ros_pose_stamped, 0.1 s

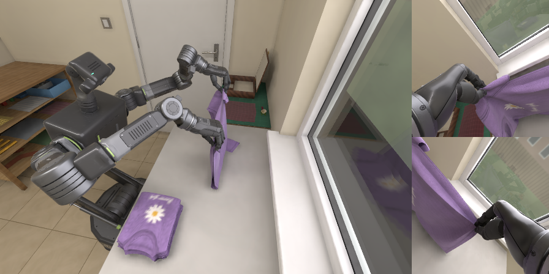R 620 -5 277, 24 9 -97, 89 37 26, 0, tips 15 38 125, 21 49 125, 5 50 126, -12 46 122, -27 49 110. L 585 293 338, 35 9 -93, -90 -24 -36, 0, tips 17 -38 124, 22 -51 126, 7 -48 124, -12 -47 122, -28 -49 109. Base. Camera 726 -498 749, -21 72 -66, 96 28 1
right_pose: {position: {x: 0.6203, y: -0.0047, z: 0.2769}, orientation: {x: 0.550, y: 0.825, z: 0.106, w: 0.076}}
right_gripper: {position: 0.0000}
right_thumb: {thumb_x: 0.0145, thumb_y: 0.0385, thumb_z: 0.1247}
right_index: {index_x: 0.0214, index_y: 0.0491, index_z: 0.1253}
right_middle: {middle_x: 0.0050, middle_y: 0.0500, middle_z: 0.1265}
right_ring: {ring_x: -0.0124, ring_y: 0.0465, ring_z: 0.1220}
right_little: {little_x: -0.0271, little_y: 0.0492, little_z: 0.1095}
left_pose: {position: {x: 0.5850, y: 0.2927, z: 0.3381}, orientation: {x: -0.778, y: 0.601, z: -0.111, w: 0.144}}
left_gripper: {position: 0.0000}
left_thumb: {thumb_x: 0.0166, thumb_y: -0.0379, thumb_z: 0.1242}
left_index: {index_x: 0.0225, index_y: -0.0510, index_z: 0.1259}
left_middle: {middle_x: 0.0068, middle_y: -0.0481, middle_z: 0.1243}
left_ring: {ring_x: -0.0123, ring_y: -0.0473, ring_z: 0.1219}
left_little: {little_x: -0.0278, little_y: -0.0490, little_z: 0.1087}
base: {forward: 0.0000, left: 0.0000, turn_left: 0.000}

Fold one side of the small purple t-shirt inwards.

right_pose: {position: {x: 0.6061, y: -0.0091, z: 0.2638}, orientation: {x: 0.552, y: 0.827, z: 0.090, w: 0.064}}
right_thumb: {thumb_x: 0.0216, thumb_y: 0.0836, thumb_z: 0.0970}
right_index: {index_x: 0.0178, index_y: 0.0226, index_z: 0.1104}
right_middle: {middle_x: 0.0050, middle_y: 0.0347, middle_z: 0.1177}
right_ring: {ring_x: -0.0124, ring_y: 0.0464, ring_z: 0.1220}
right_little: {little_x: -0.0270, little_y: 0.0491, little_z: 0.1095}
left_pose: {position: {x: 0.5710, y: 0.2894, z: 0.3243}, orientation: {x: -0.781, y: 0.603, z: -0.097, w: 0.128}}
left_thumb: {thumb_x: 0.0221, thumb_y: -0.0810, thumb_z: 0.0982}
left_index: {index_x: 0.0182, index_y: -0.0242, index_z: 0.1115}
left_middle: {middle_x: 0.0047, middle_y: -0.0375, middle_z: 0.1181}
left_little: {little_x: -0.0277, little_y: -0.0489, little_z: 0.1088}
base: {forward: -0.0002, left: -0.0001, turn_left: 0.000}
